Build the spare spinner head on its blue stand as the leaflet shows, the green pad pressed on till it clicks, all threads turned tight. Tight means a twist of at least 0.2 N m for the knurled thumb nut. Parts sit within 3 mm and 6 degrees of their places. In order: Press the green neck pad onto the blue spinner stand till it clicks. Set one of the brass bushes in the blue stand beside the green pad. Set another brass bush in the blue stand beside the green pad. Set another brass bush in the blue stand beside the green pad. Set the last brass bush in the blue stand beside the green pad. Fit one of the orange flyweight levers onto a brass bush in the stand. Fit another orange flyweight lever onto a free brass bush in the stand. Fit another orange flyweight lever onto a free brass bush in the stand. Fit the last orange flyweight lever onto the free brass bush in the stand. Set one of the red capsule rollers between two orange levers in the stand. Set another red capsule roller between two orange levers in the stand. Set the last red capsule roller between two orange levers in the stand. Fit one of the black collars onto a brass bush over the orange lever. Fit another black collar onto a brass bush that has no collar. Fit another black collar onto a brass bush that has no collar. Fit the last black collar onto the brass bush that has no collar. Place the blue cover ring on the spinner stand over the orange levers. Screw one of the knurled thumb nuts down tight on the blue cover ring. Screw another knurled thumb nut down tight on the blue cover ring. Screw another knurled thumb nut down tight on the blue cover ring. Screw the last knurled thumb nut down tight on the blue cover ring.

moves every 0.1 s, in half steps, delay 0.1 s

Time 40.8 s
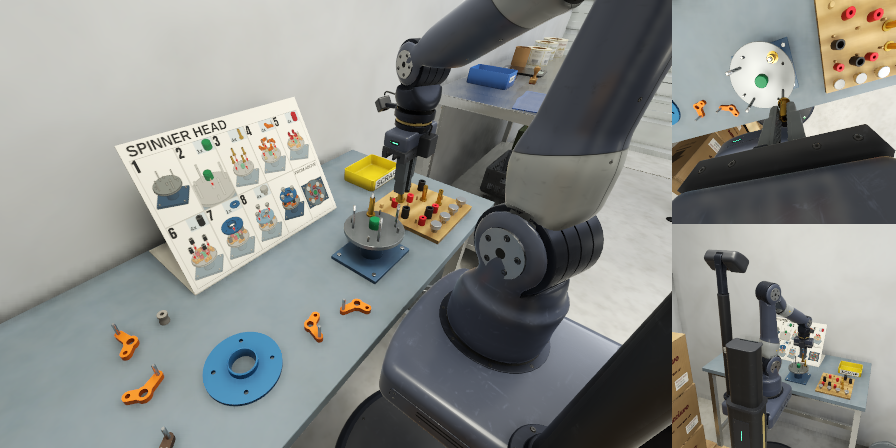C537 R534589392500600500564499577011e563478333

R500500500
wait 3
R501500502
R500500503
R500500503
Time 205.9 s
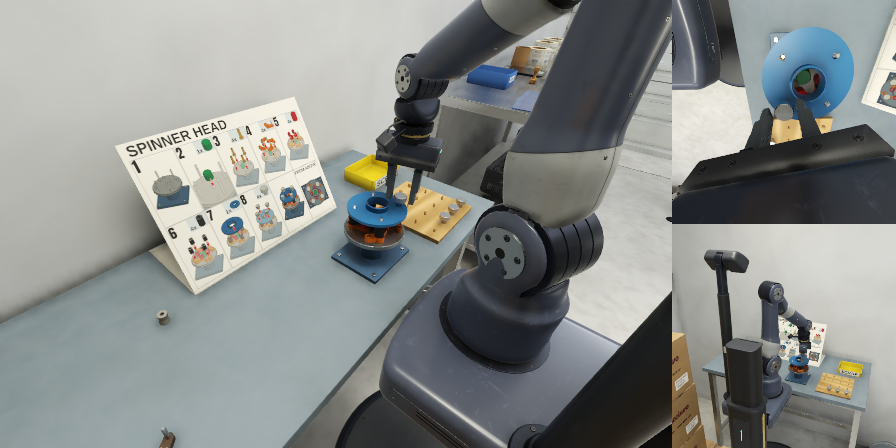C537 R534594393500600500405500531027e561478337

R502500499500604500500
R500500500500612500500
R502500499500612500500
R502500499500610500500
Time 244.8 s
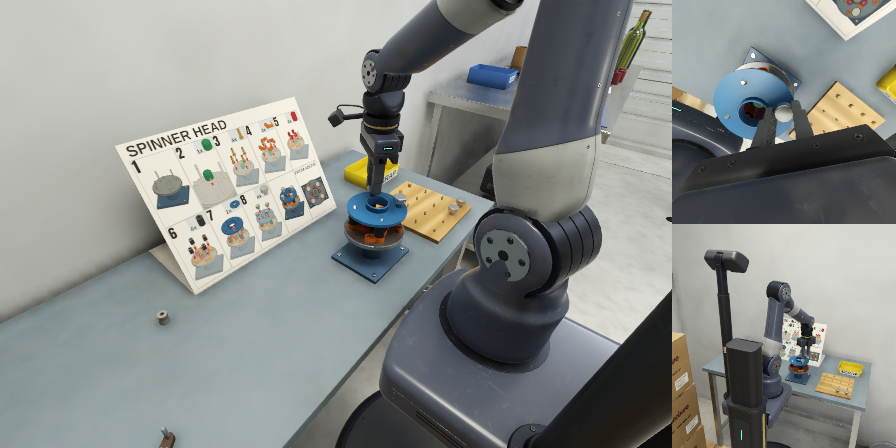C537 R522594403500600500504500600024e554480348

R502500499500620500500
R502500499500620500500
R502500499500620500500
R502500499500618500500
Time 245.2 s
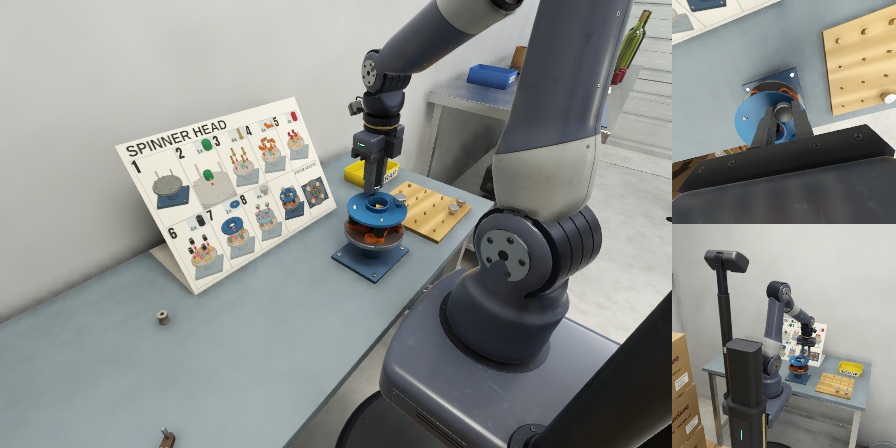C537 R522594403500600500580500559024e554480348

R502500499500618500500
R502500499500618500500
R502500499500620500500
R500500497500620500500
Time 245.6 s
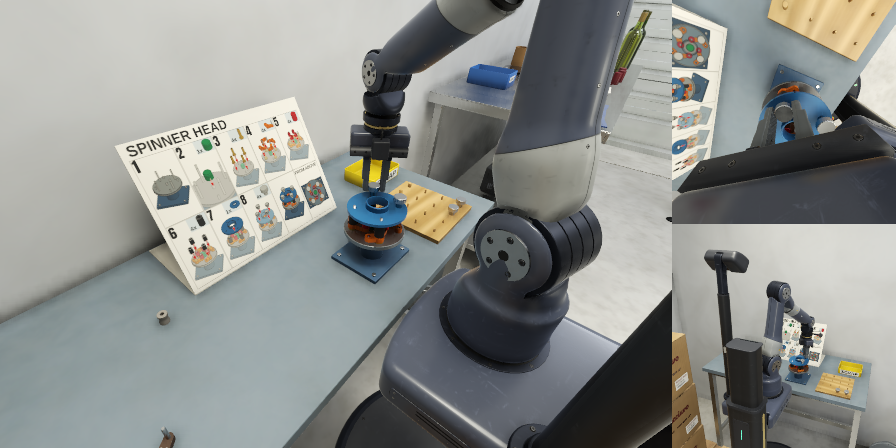C537 R522594403500600500597500476024e554480349

R502500499500620500500
R502500499500620500500
R502500499500618500500
R502500499500618500500
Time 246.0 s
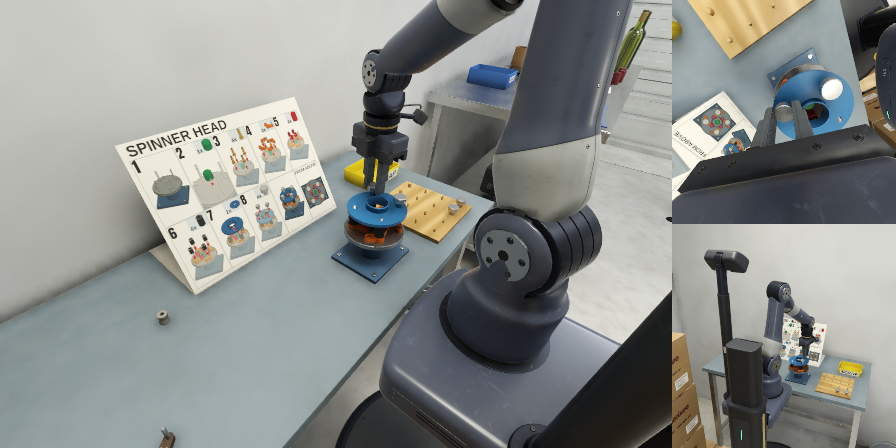C537 R522594403501600500543500410024e554480349

R502500499500620500500
R502500499498618501500
R502502499500618503500
R503502500498610501500
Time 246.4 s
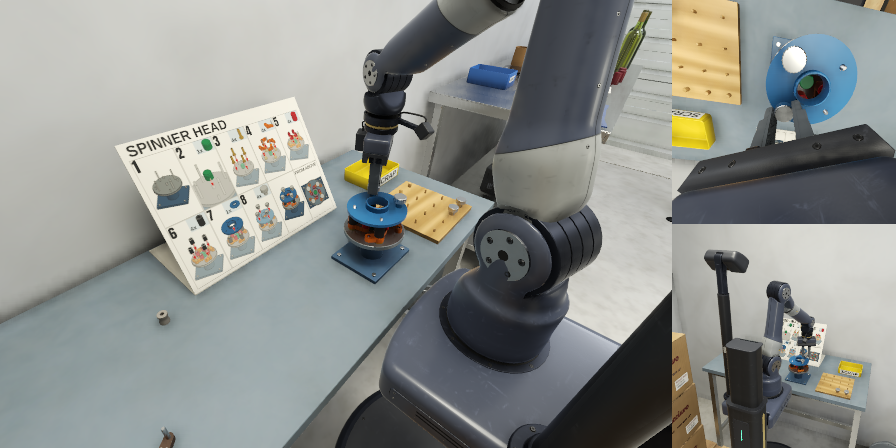C537 R522594403499600500456500410024e554480348

R503502500499570498500
R503500500499526498500
R503500500500504500500
hold
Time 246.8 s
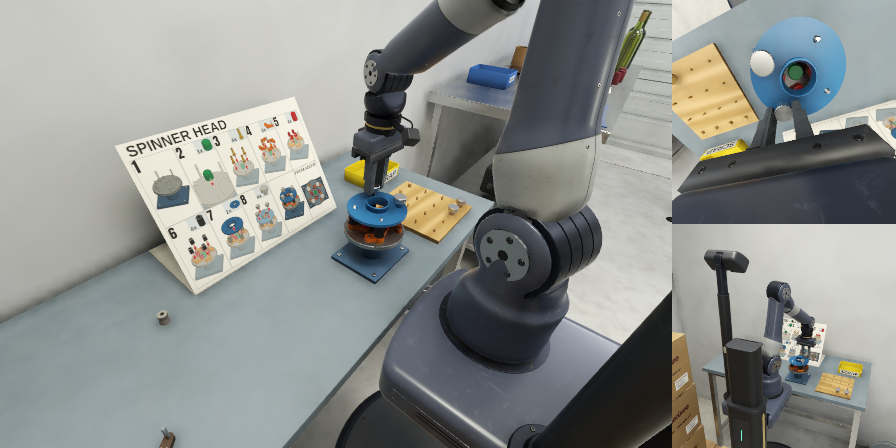C537 R522594403499600500430499428024e554480348

R503500500500490500511
R503500500500450500500
R501500502502406499500
R500500500502384499500
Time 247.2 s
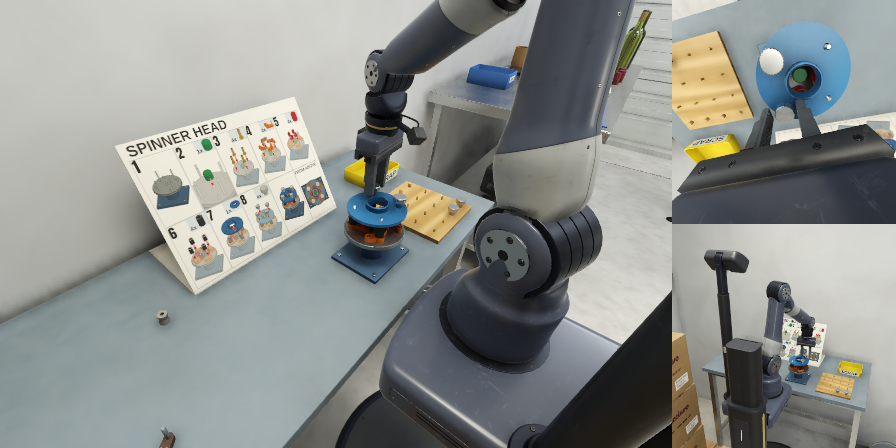C537 R522594403500600500460500408035e554480348

R499500498502382499500
R500500500500382500500
R500498500500382500500
R500498500500382500500
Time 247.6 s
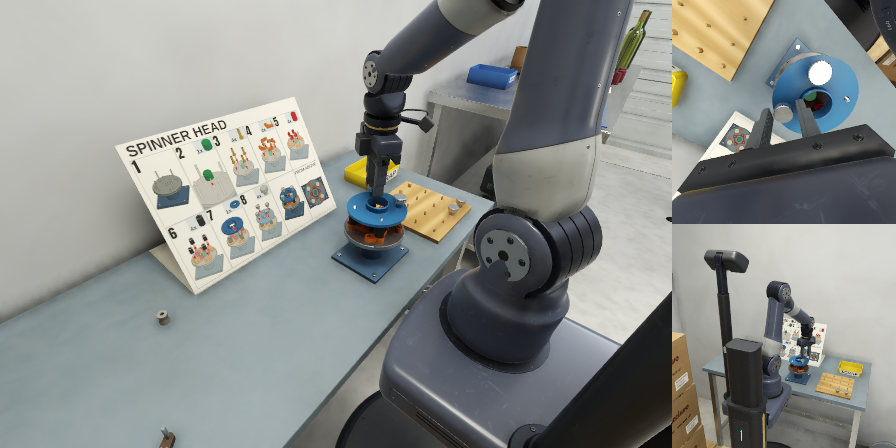C537 R522595403500600500545500411035e554480348

R500498500500380500500
R500500500499380498500
R500500500499382498500
R500500500500382500500
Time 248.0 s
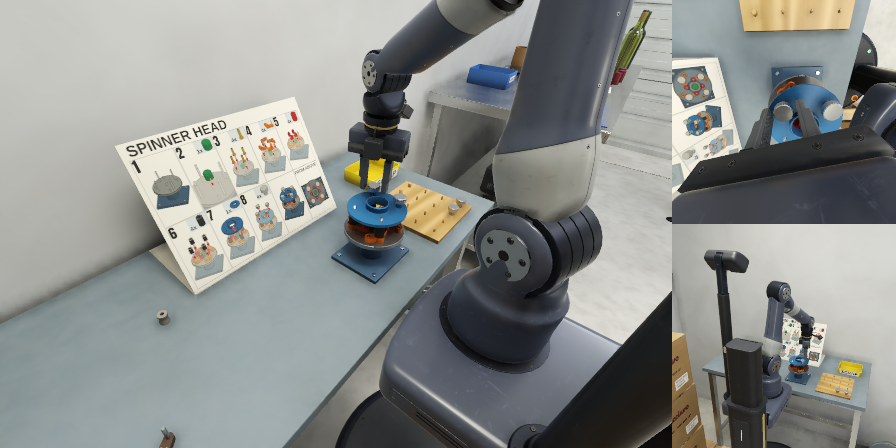C537 R522594403501600500598499479035e554480349

R500500500501380502500
R502500499500380500500
R502500499500380500500
R500500500500380500500
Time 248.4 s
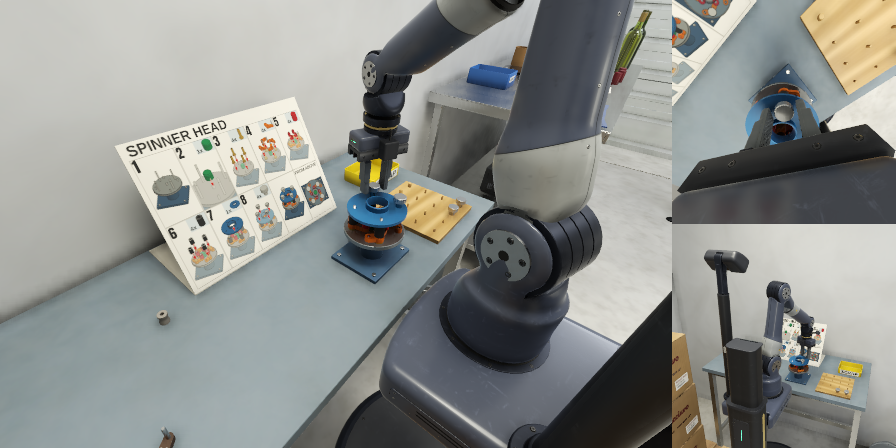C537 R522595403500600500578500563035e554480348

R501498502500380500500
R501498502500382500500
R502500499500382500500
R502500499500380500500
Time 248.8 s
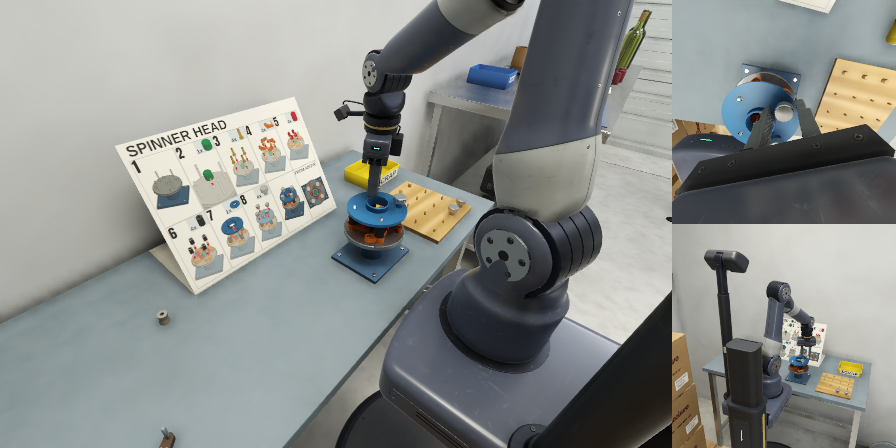C537 R522594403500600500499500600035e554480348

R500498500500382500500
R501498502500380500500
R503500500500380500500
R503502500500380500500
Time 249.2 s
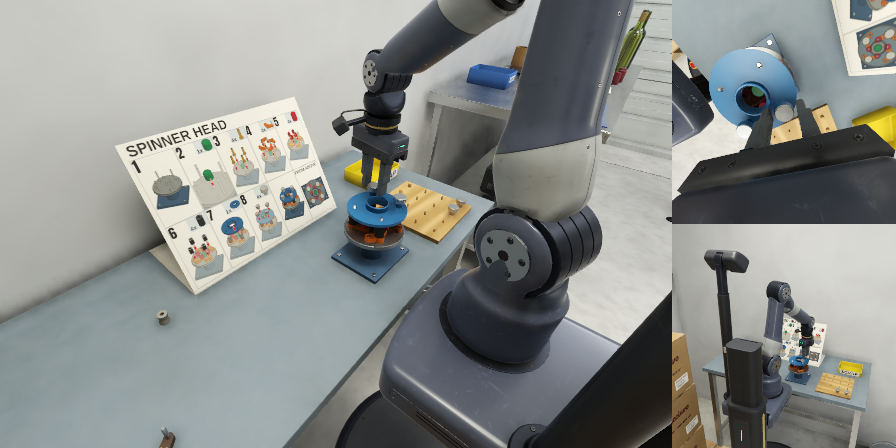C537 R522594403500600500421500562035e554480348

R502500499501398502465
R500500500500476500500
R500498500500562500500
R503500500499600498500
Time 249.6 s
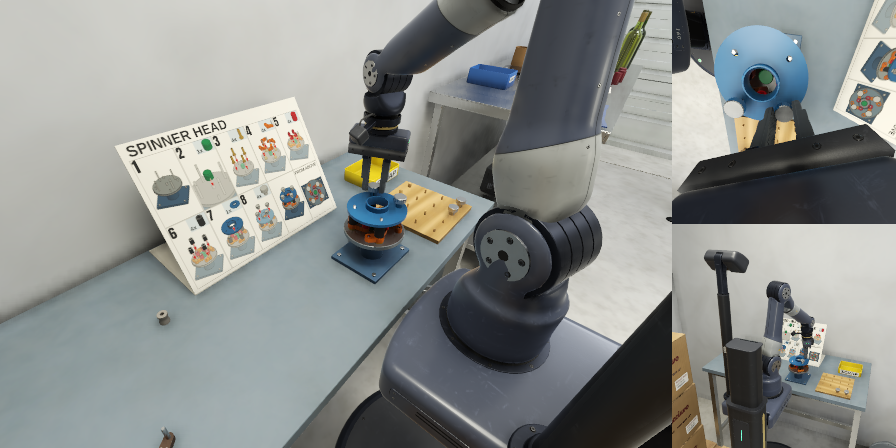C537 R522594403500600500411500545025e554480348

R503500500499610498500
R502500499502612499500
R502500499500610497500
R502500499500610500500
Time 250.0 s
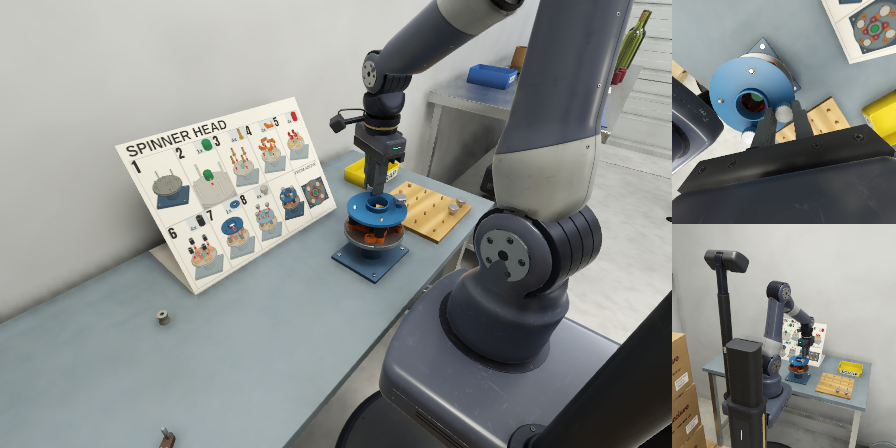C537 R522595403500600500471500596024e554480348

R502500499498610501500
R502500499498608501500
R502500499500610500500
R502500499499610498500
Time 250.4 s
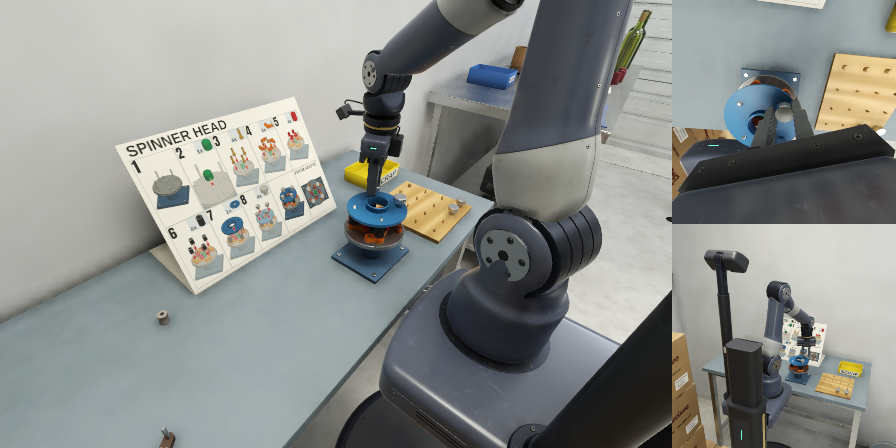C537 R522595403500600500551500586024e554480348

R502500499499608498500
R502500499500608500500
R502500499500608500500
R502500499500608500500
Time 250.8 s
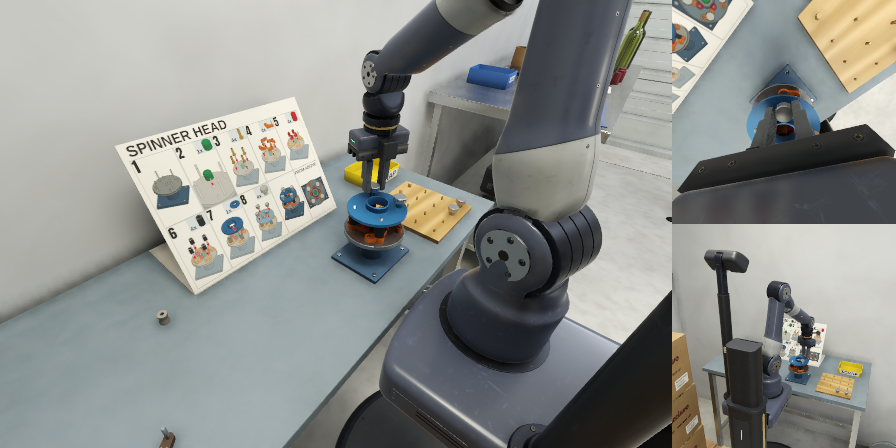C537 R522595403501600500598499522024e554480349

R502500499500610500500
R500500497500610500500
R500500497500608500500
R500500497500610500500
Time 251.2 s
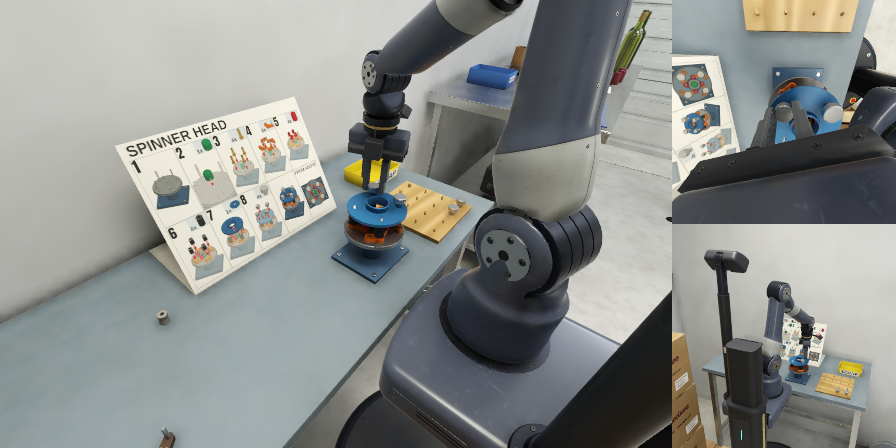C537 R522595403501600500583499444024e554480349

R502500499500606500500
R502500499500596500500
R502500499501584502500
R502500499501568502500
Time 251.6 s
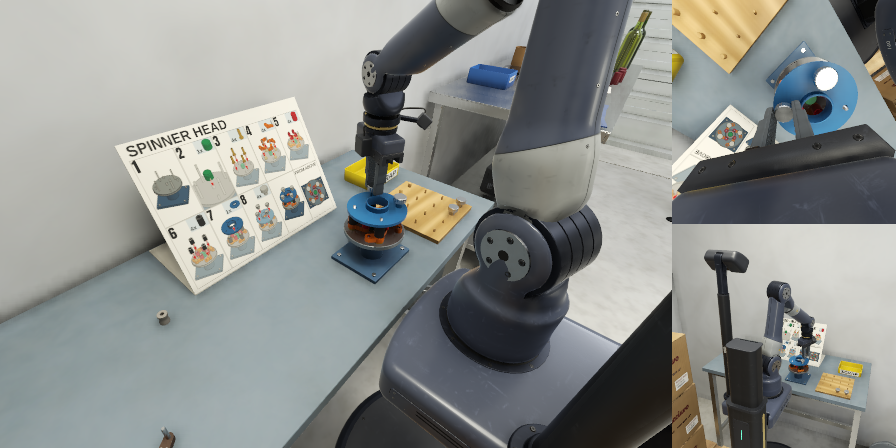C537 R522595403501600500525500403024e554480349

R502500499500548500500
R502500499500526500500
hold
hold
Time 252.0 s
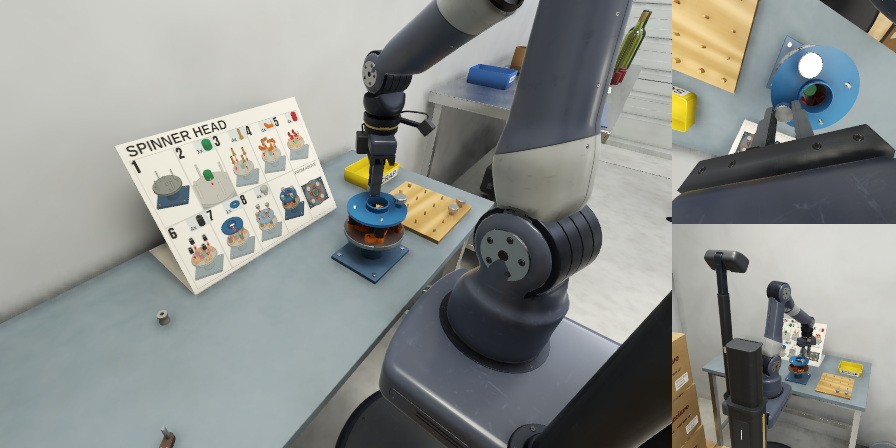C537 R522595403500600500503500400024e554480349

R502502499500532500500
R502502499500558500500
R502502499500544500500
hold
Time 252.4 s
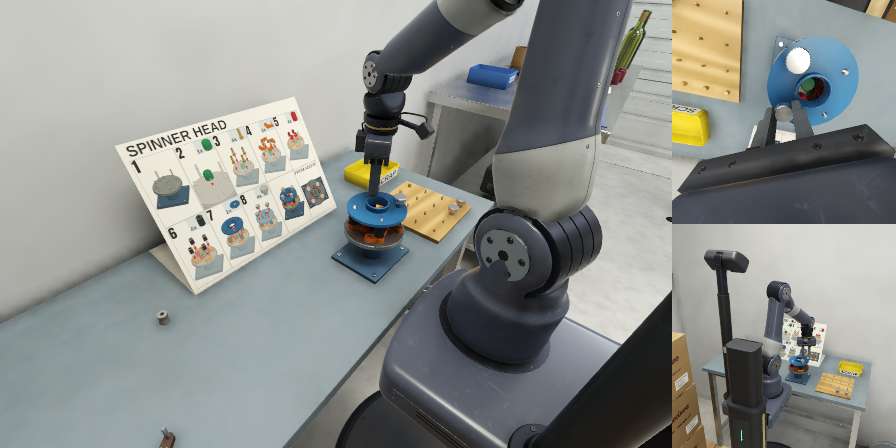C537 R522595403500600500476500403025e554480349

hold
hold
R500502500500502500510
hold
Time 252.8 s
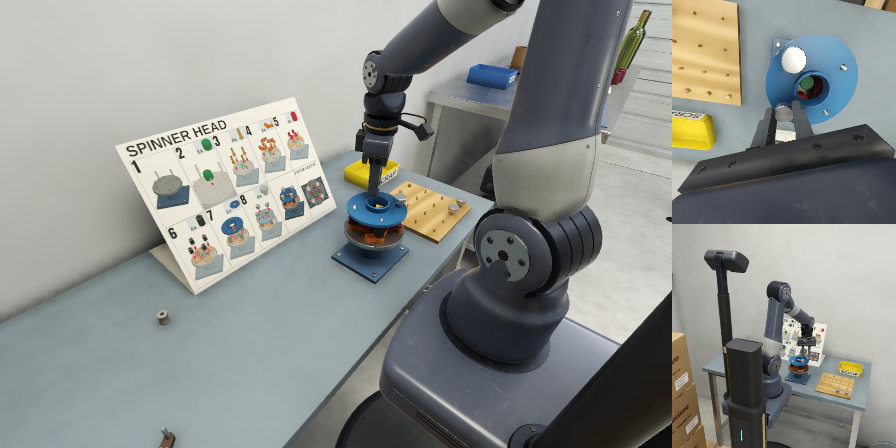C537 R522595403500600500475500403029e554480349

hold
hold
R503486500500490500500
R506464500500474500500
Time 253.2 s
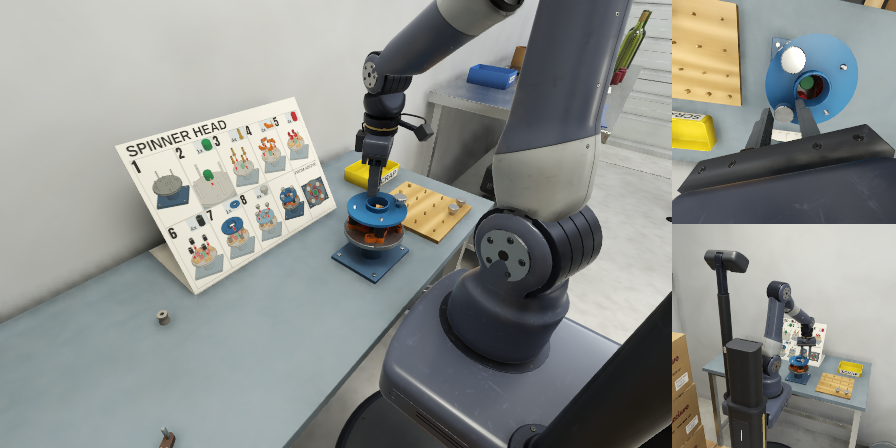C537 R522594403500600500477500403034e554480348

R525462511500452500500
R557482528500428500500
R580510540500412500500
R589532543500402500500
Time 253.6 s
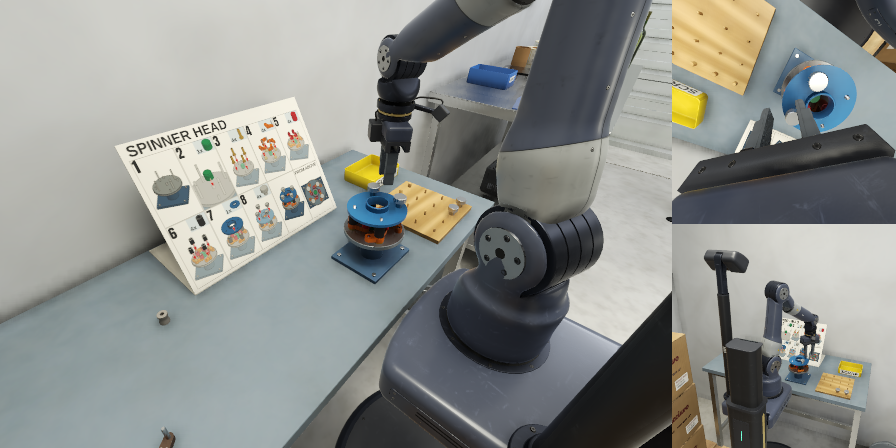C537 R533590408500600500525500403034e558479347

R589546543502398499500
R589552543502398499500
R589554543500400497500
R587554542500400497500
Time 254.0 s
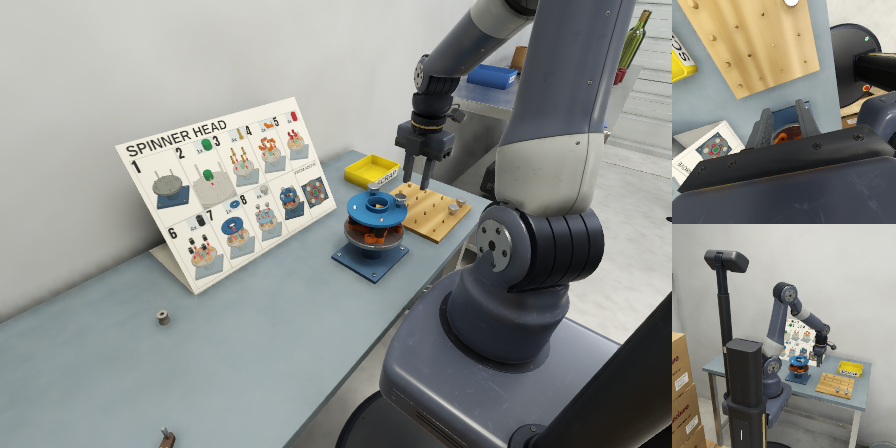C537 R552601417500600500584500446034e560482358

R586552540500400500500
R584552541500402500500
R583552540502404499500
R575546536502414499500
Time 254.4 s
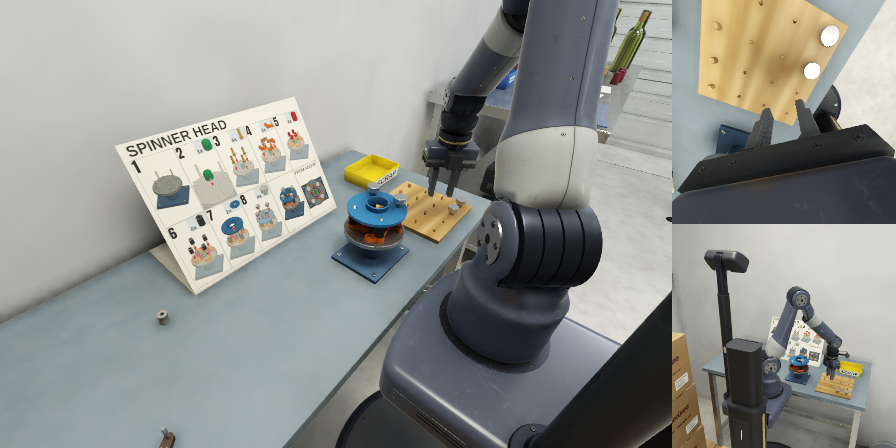C537 R570612426500600500599500516034e567487373

R560540528502430499500
R540534519502452499500
R521524509502474499500
hold
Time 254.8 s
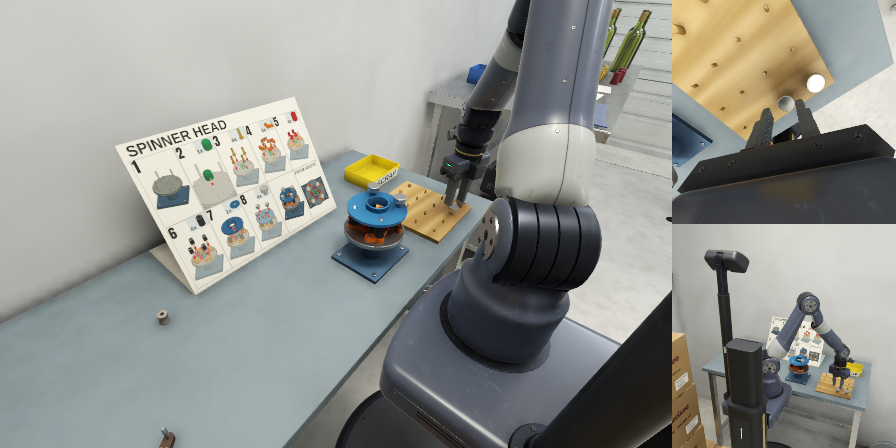C537 R580619430500600500586500552034e572492381

R500502500
R500500500500500500500
hold
hold
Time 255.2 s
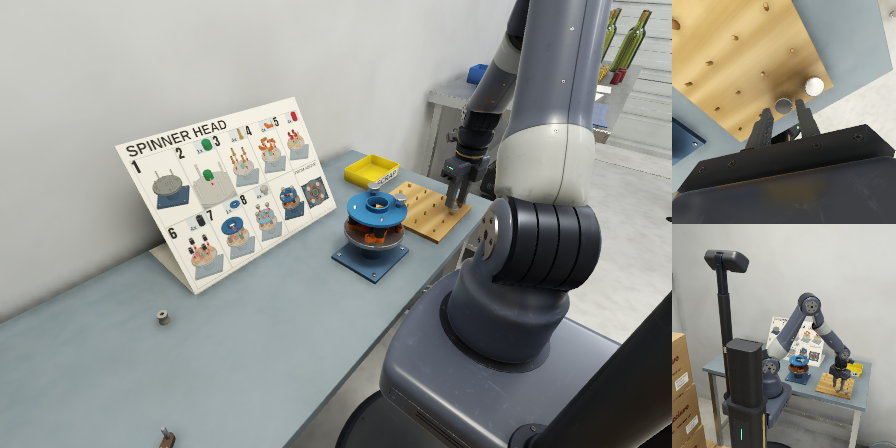C537 R580620430500600500585500552034e572493381

R499510498
R500522500
R500522500
R500514500
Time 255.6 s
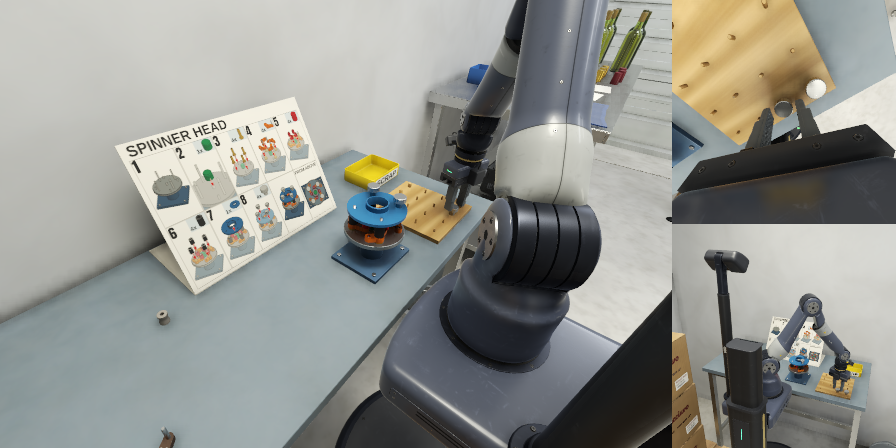C537 R580623430500600500585500552034e572494383

R499506498
hold
R500500500
R500500500500500500466
hold
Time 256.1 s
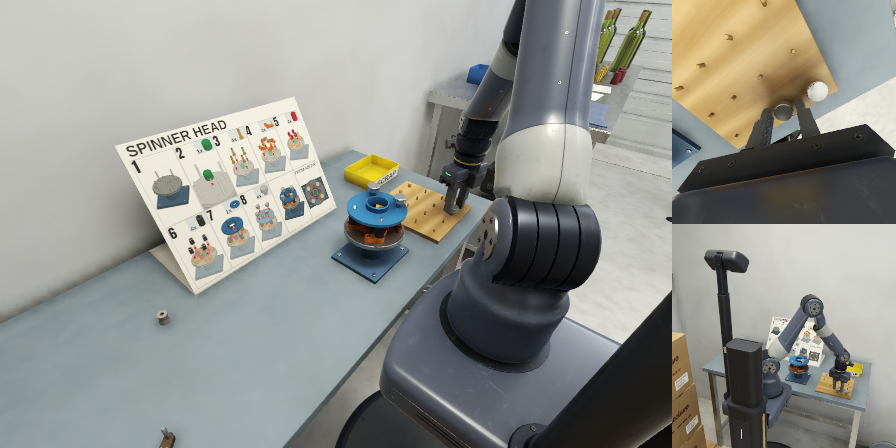C537 R580624430500600500585500552034e572495384

hold
hold
hold
hold
R499478498500486500500
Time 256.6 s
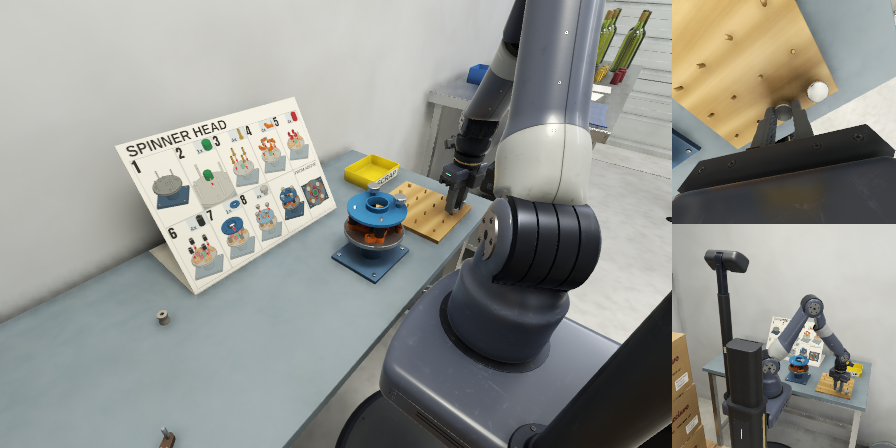C537 R580624430500600500585500552024e572495384

R497452497500468500500
R486432486500442500500
R471424472500420500500
R454426455500410500500
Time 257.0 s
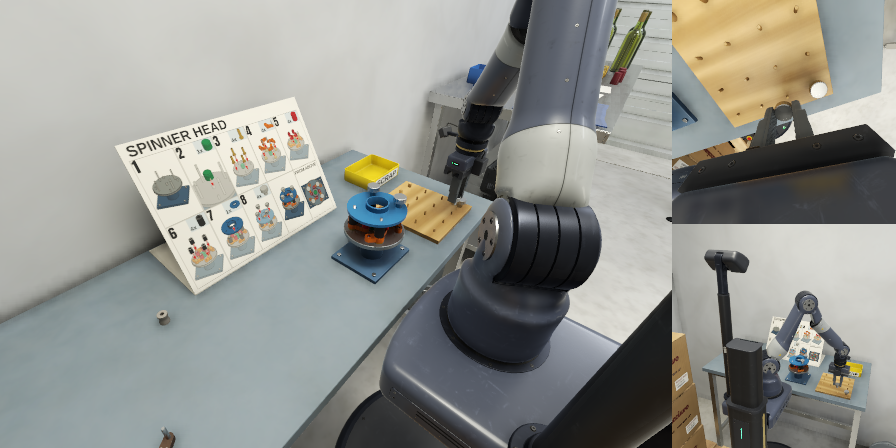C537 R576611428500600500558500582024e569488373

R441436445500404500500
R433448439499402498500
R430456436499402498500
R430460436498404501500
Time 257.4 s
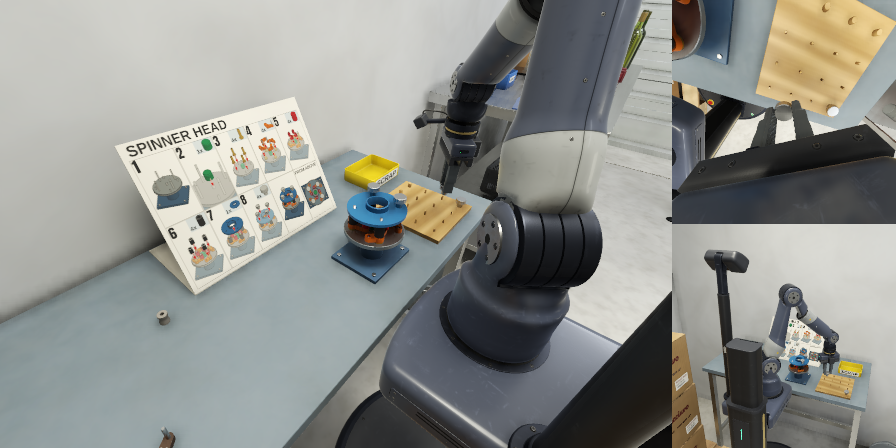C537 R563599415501600500490500599024e563481355

R429460434498402501500
R429462434498402501500
R429464434498404501500
R429464437498406501500
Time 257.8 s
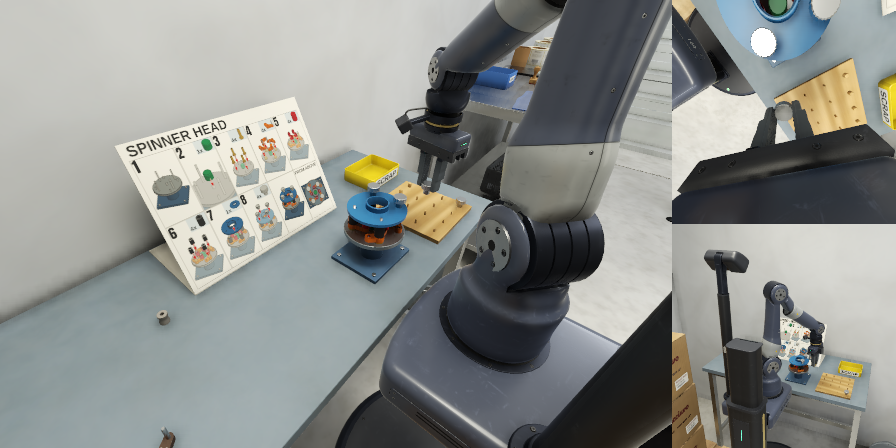C537 R547591401501600500426501567024e562478338

R428464436498404501500
R426470434498402501500
R430480436498406501500
R435500442498412501500
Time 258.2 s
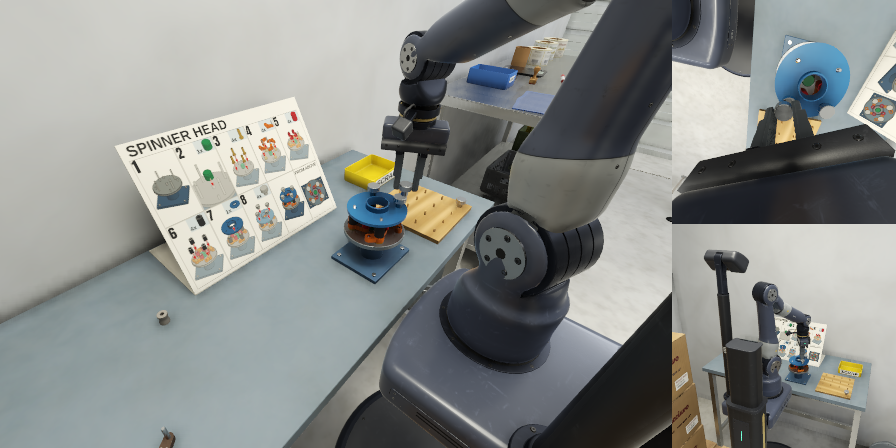C537 R532585387501600500400501501024e566478327

R449520454498428501500
R468532475498450501500
R485534489498468501500
R496522498500486503500
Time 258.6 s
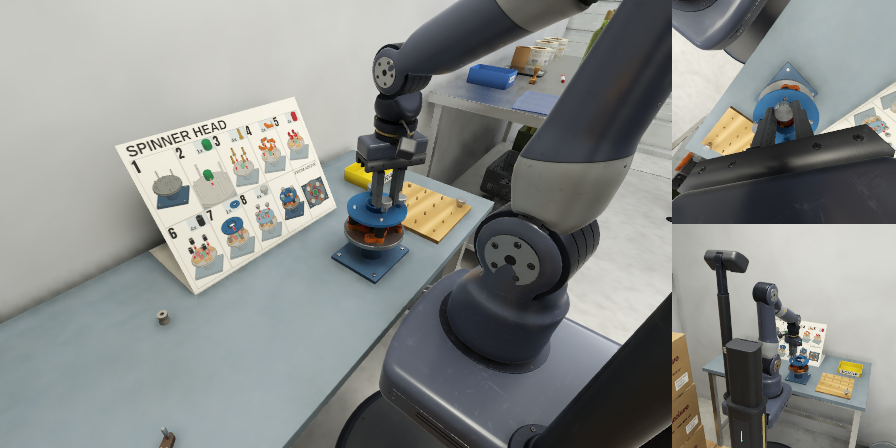C537 R524591380501600500408501461024e565478331

R500508500
R502500499500500500500
hold
hold
